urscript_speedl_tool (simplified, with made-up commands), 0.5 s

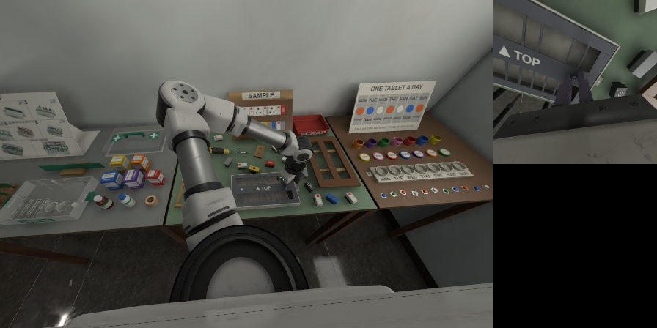R 170 607 353, -1 100 0, 75 1 66, 14. Base. Head -4 53. Camera 649, 0 79 61, 100 0 0

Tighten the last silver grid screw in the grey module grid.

speedl(in_tool([-0.001, -0.001, 0.000, 0.00, 0.00, -0.76]), a=5)
rq_move(255)
set_base([0.000, 0.000, 0.000])
set_head([0.00, 0.00])
